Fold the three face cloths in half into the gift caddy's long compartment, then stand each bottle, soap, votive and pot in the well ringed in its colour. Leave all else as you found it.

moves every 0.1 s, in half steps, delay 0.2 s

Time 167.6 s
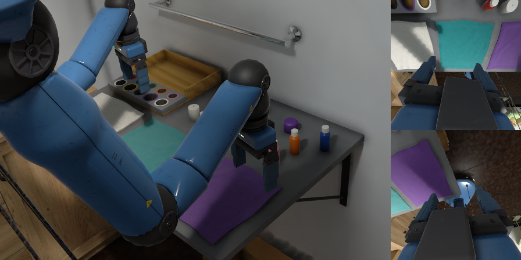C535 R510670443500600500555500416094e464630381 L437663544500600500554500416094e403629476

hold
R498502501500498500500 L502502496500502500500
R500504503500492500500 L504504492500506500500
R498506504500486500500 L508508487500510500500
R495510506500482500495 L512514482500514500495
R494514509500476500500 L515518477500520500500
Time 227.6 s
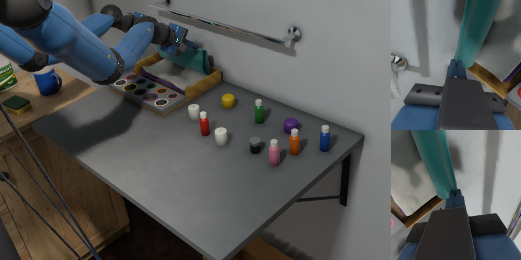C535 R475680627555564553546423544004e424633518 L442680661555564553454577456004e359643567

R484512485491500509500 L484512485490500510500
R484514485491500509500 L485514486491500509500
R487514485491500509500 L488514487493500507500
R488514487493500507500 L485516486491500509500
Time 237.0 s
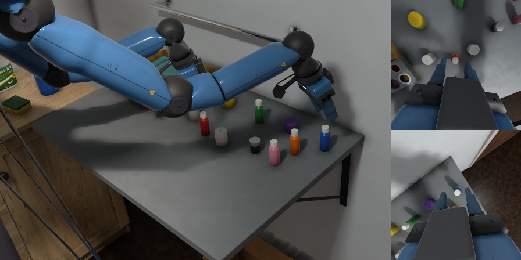C535 R564687516535593513535500406045e469642481 L481687548525597503512500401045e388644536

R499510498
L500500500
hold
hold
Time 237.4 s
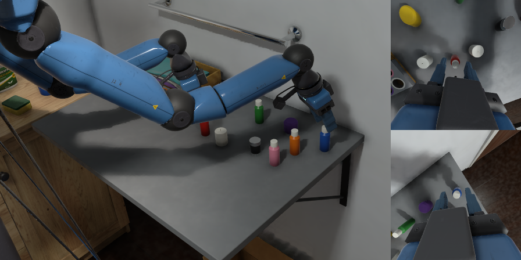C535 R564692516535593513535500406045e469647481 L481692548526597503512500401045e388649536

hold
L500508500
L500516500
L497524500
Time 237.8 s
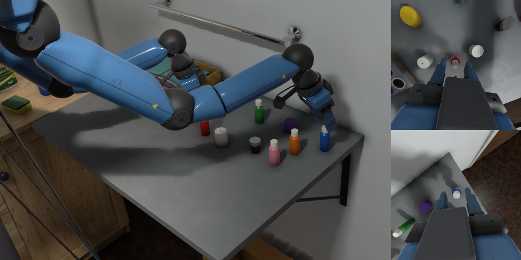C535 R564692516535593513535500406045e469647481 L481692548526597503512500401045e388649536

L497530500
L499532498
L499532498
L499528498
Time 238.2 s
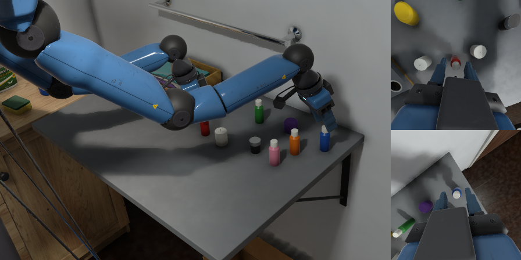C535 R564692516535593513535500406045e469647481 L481698548525597503512500401045e387650536

L497524500
L497516500
L500510500
L500504500
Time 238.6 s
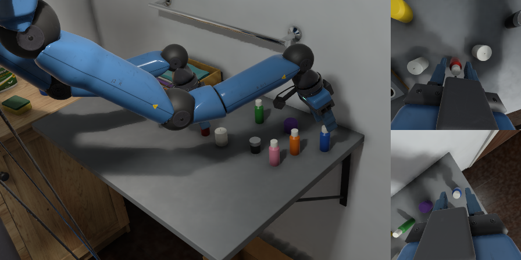C535 R564692516535593513535500406045e469647481 L481704547525597503512500401045e387651536

hold
L499500498500500500485
hold
L500500500
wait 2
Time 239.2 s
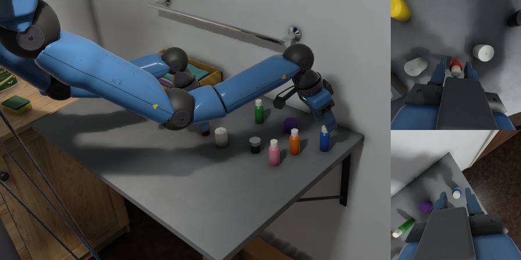C535 R564692516535593513535500406045e469647481 L481705547526597503512500401045e387651536

hold
L500500500500500500491
hold
hold
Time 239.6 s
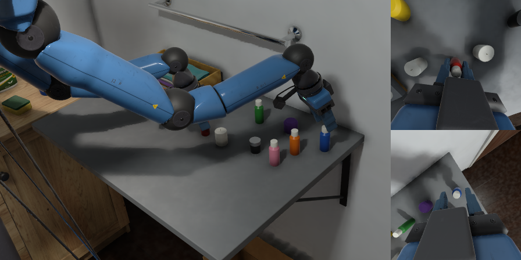C535 R564692516535593513535500406045e469647481 L481705547526597503512500401027e387651536

hold
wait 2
L500490500
L500480500
L498468501
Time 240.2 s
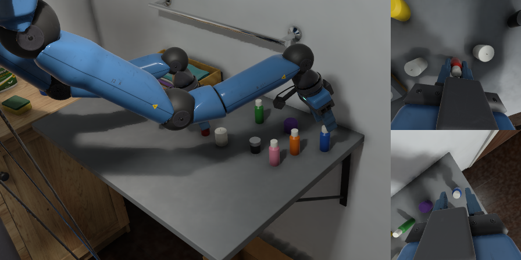C535 R564692516535593513535500406045e469647481 L481704547525597503512500401026e387651536

L497460502
L493450510500496500500
L485446521500492500500
L473454537500490500500
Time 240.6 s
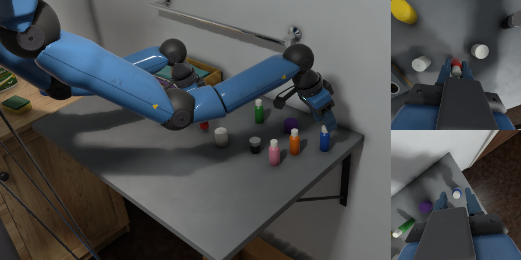C535 R564692516535593513535500406045e469647481 L480696548526597503513500401026e387651536

L461466553500488500500
L456482562500484500500
L452496564501482502500
L452500567501482502500
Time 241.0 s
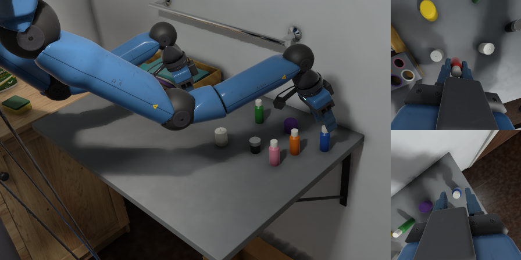C535 R564692516535593513535500406045e469647481 L473688559526597506523500403026e382654540

L450500571500482500500
L445500574500482500500
L442500577501482502500
L441500579501482502500
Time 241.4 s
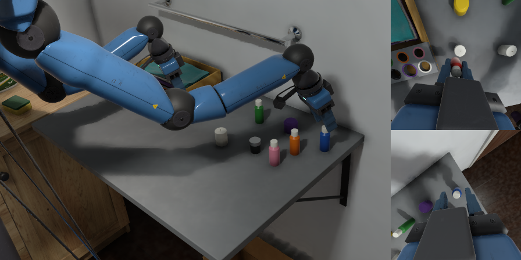C535 R564692516535593513535500406045e469647481 L462688574524597509536500407026e375657545

L443498581500482500500
L441500582500482500500
L441500582500482500500
L441500582501480502500
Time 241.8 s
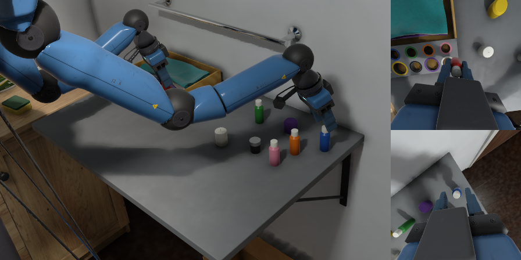C535 R564692516535593513535500406045e469647481 L449688592523597512548500413026e369660550

L440498581501480502500
L440498581500482500500
L441500579500482500500
L443500575503482500500
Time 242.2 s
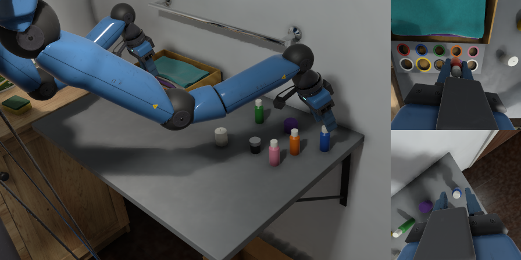C535 R564692516535593513535500406045e469647481 L435688611521597515561500420026e364660556

L447498573503482500500
L450498568500482500500
L452500564500482500500
L454506563500482500500
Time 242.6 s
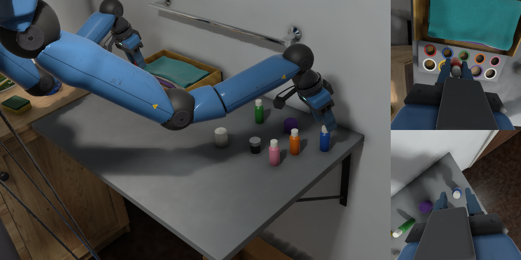C535 R564692516535593513535500406045e469647481 L424688627518597518571500430026e361659562

L456514559500484500500
L466522545501488502500
L478528528501492502500
L492526513
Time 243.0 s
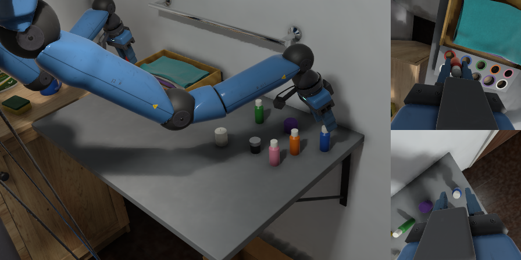C535 R564692516535593513535500406045e469647481 L414691639516597520579500438026e358658567

R500500500 L497522502
L499518498
L500512500
L500506500
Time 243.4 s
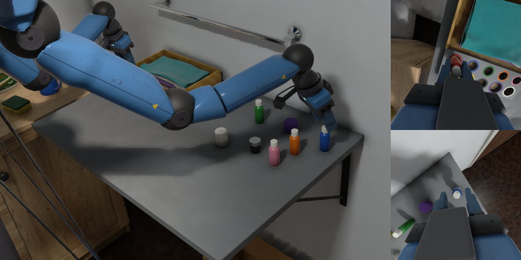C535 R564692516535593513535500406045e469647481 L413697641515597520580500440026e357658567

hold
hold
hold
L500500497
L503502498
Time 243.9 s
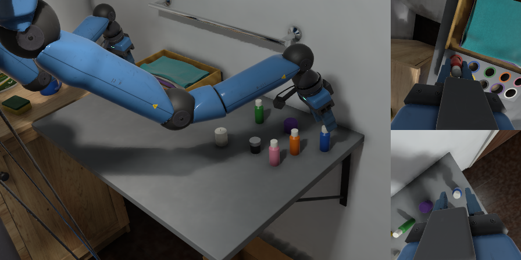C535 R564692516535593513535500406045e469647481 L413698641515597521580500439026e357659567

L503502498
L502502499
L500504500
L497506500
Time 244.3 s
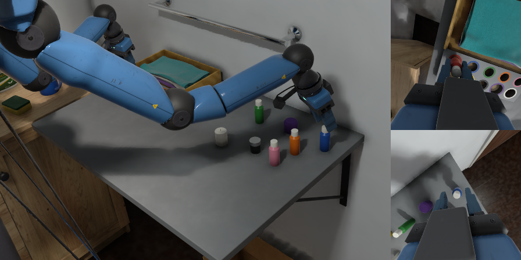C535 R564692516535593513535500406045e469647481 L414698641515597521580500439026e358659567

L497508500
L500506500
L500504500
L500500500
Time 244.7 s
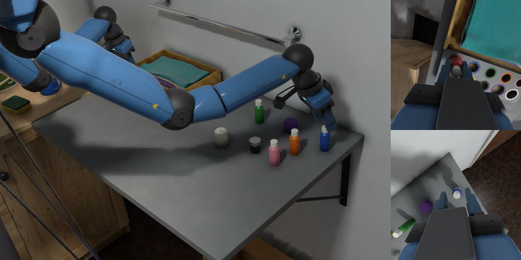C535 R564692516535593513535500406045e469647481 L414700641515597520580500440026e357659566

hold
hold
L500504500
L500508500
L499512498
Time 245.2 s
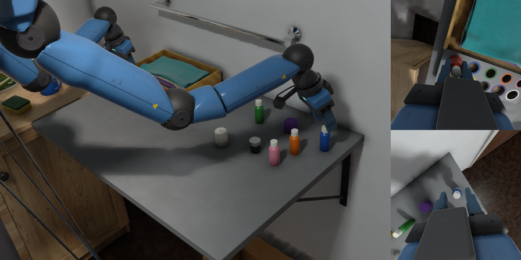C535 R564692516535593513535500406045e469647481 L414701641515597521580500439026e357659566

L499512498
L500510500
L500506500
L500506500
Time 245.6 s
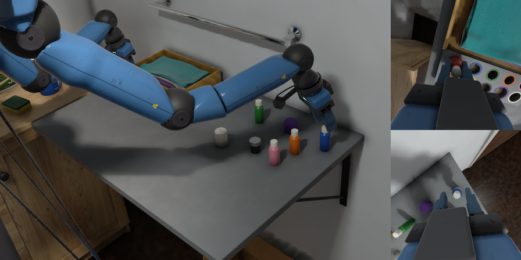C535 R564692516535593513535500406045e469647481 L414703641515597521580500439026e357659566

L500508500
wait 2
L500504500
L500502500500500500514
L500500500500500500512
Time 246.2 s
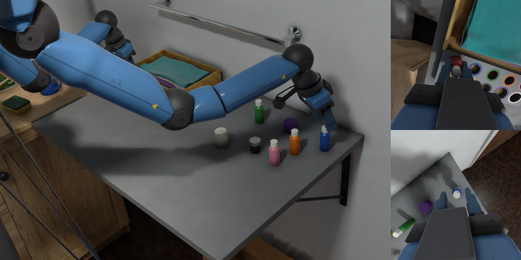C535 R564692516535593513535500406045e469647481 L414703641515597521580500440026e357659566

hold
hold
hold
hold
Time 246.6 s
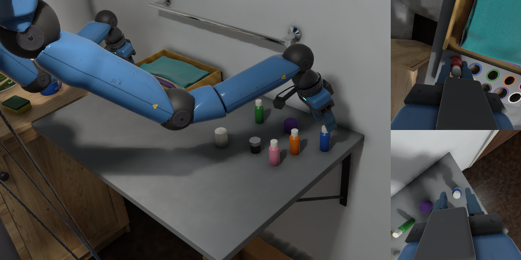C535 R564692516535593513535500406045e469647481 L414703641515597521580500439037e357659566

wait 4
L496486498
L495472496
L495460496
L496452495
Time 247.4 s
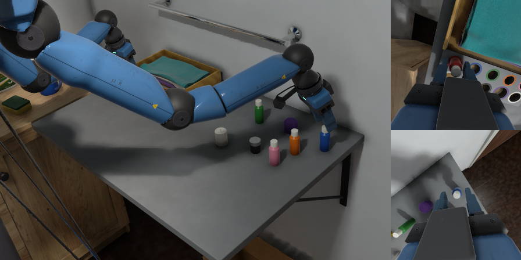C535 R564692516535593513535500406045e469647481 L413701640515597521580500440038e357659566

L501454494
L508462487500504500500
L532474459498510501500
L558486433498516501504
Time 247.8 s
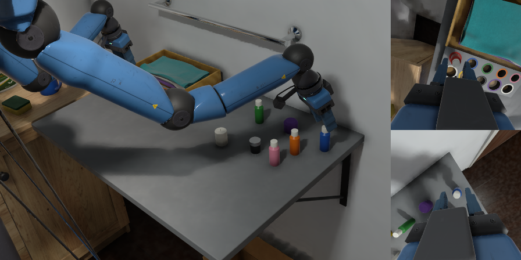C535 R564692516535593513535500406045e469647481 L413691639516597521579500439038e358659566

L569496421498520501500
L569500421498520501506
L565500423498520501500
L565498423498520501507
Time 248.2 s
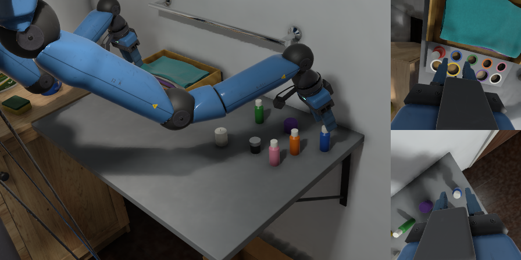C535 R564692516535593513535500406045e469647481 L426689625517597518571501430038e363659561

L567498425498520501500
L568500424498520501500
L567500422498520501500
L565498423500520500504
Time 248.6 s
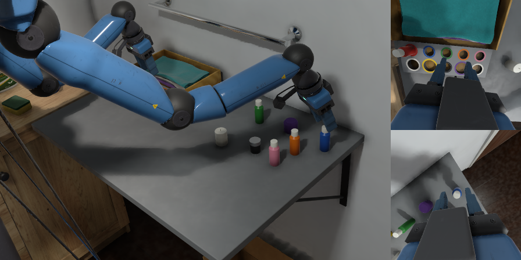C535 R564692516535593513535500406045e469647481 L440689608518597515560501420045e369658556

L564498424500520500500
L562500428497520500500
L558500431497520500500
L556500435498520501503
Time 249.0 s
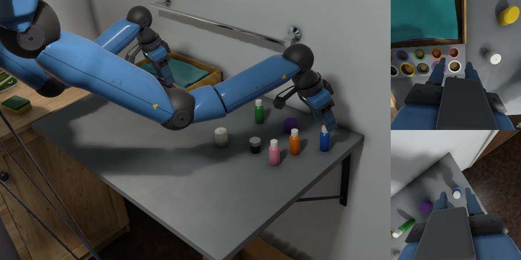C535 R564692516535593513535500406045e469647481 L455689591519597512547501412049e376656551

L551508441498518501500
L542518450498514501500
L533528461500510500500
L525534470500508500500
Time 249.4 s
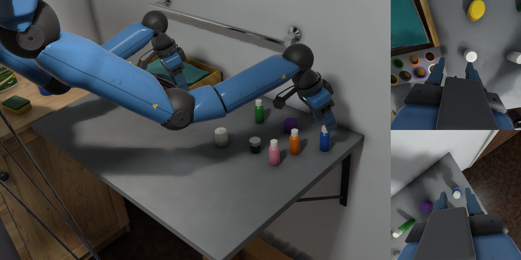C535 R564692516535593513535500406045e469647481 L467690577519598507534500406052e383652547

L516530478499506498500
L511520485499504498500
L507508493
hold
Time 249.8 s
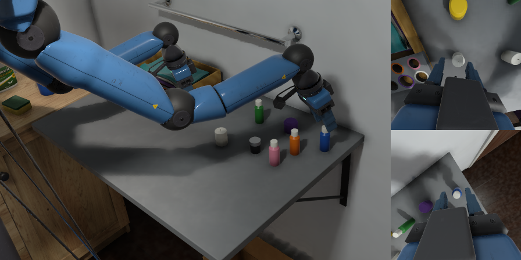C535 R564692516535593513535500406045e469647481 L472697571520598506528500404052e384651545

hold
L497500500
L497502500
L500506500
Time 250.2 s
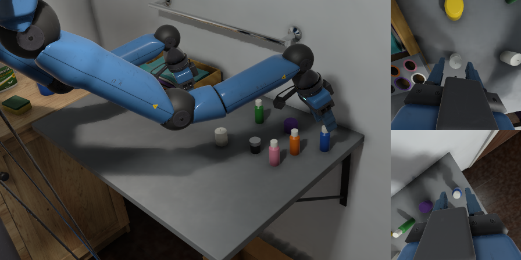C535 R564692516535593513535500406045e469647481 L472698570520598506528500404052e384651545

L502514499
L502524499
L500530500
L500528500
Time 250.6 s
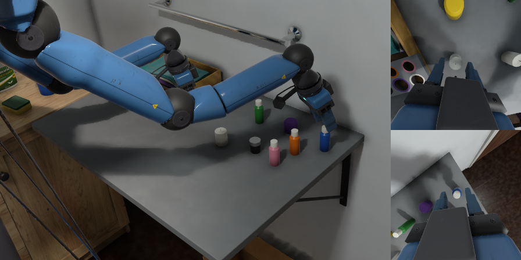C535 R564692516535593513535500406045e469647481 L473701570520598506528500404052e384651545

L502524499
L502518499
L500510500
L500504500
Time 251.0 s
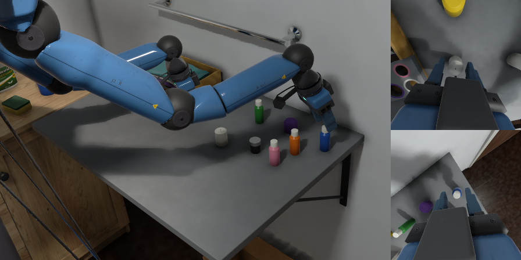C535 R564692516535593513535500406045e469647481 L473707570520598506528500404052e384651545

hold
L499500498
L499500498500502500486
hold
hold
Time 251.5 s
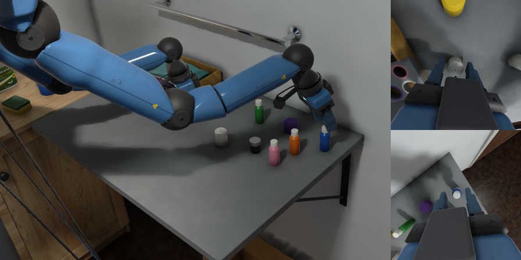C535 R564692516535593513535500406045e469647481 L473707570520598506528500404052e384651545

hold
hold
hold
L500498500500500500491
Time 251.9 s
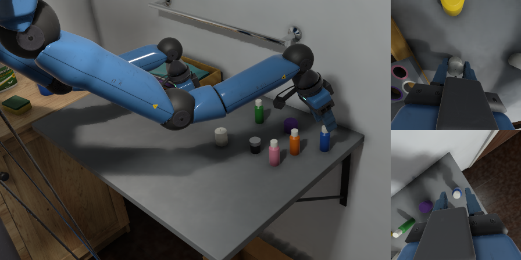C535 R564692516535593513535500406045e469647481 L473707570520598506527500404038e384651545

hold
hold
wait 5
L498490501
L498480501
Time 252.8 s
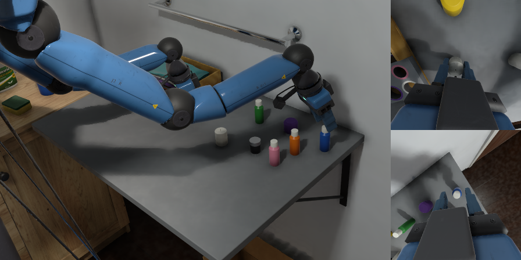C535 R564692516535593513535500406045e469647481 L473707570520598506527500404034e384651545

L498470501
L495462504500498500500
L482456516500494500500
L467454529500490500500
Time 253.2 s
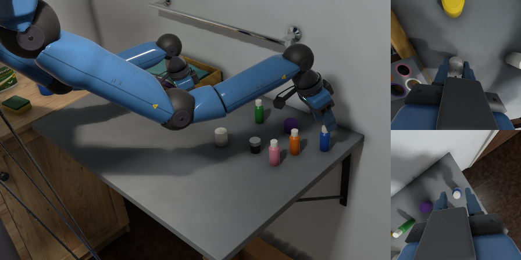C535 R564692516535593513535500406045e469647481 L473702570520598506527500404034e384651545

L450468541500486500500
L436484549501484502500
L427494553501482502500
L425498554500482500500
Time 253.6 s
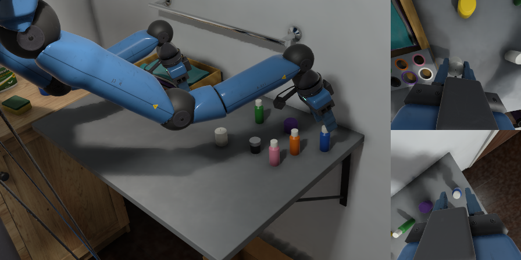C535 R564692516535593513535500406045e469647481 L464694577520598508536500407034e378655547

L428500557500482500500
L429500562498482501500
L431500565500480500500
L431500565501480502500
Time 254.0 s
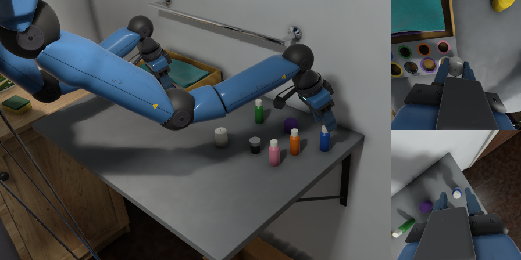C535 R564692516535593513535500406045e469647481 L448694590519598510548500412034e368660550

L430500568501482502500
L430500568500482500500
L434498565500480500500
L435500564501480502500
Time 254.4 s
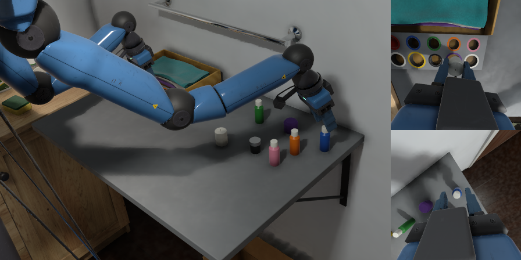C535 R564692516535593513535500406045e469647481 L433694605517598512560500420034e361662553

L437500563501482502500
L437498560500482500500
L441500558500482500500
L444502553501484502500
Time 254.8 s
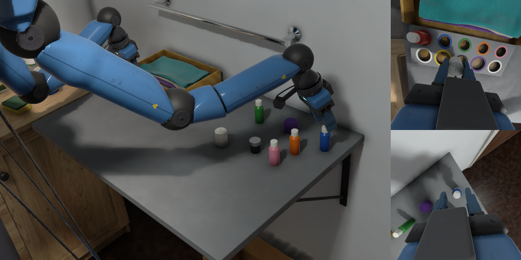C535 R564692516535593513535500406045e469647481 L419694619515598515571500430034e356663557

L451508545501486502500
L458516538500488500500
L474518522500492500500
L489518508
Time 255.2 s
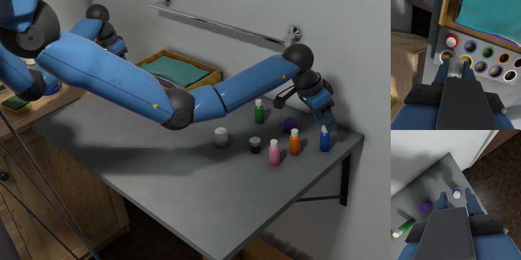C535 R564692516535593513535500406045e469647481 L407695630513598516579500439034e353663561

L498514501
L500510500
L500506500
hold
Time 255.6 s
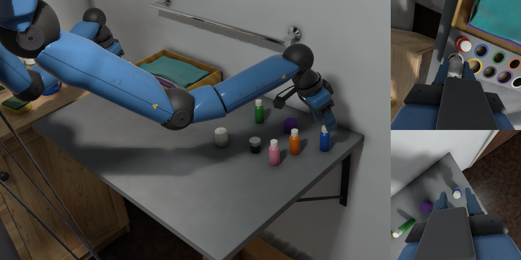C535 R564692516535593513535500406045e469647481 L405699632512598517580500441034e352663560

hold
hold
L502500499
L502502499
L500502500
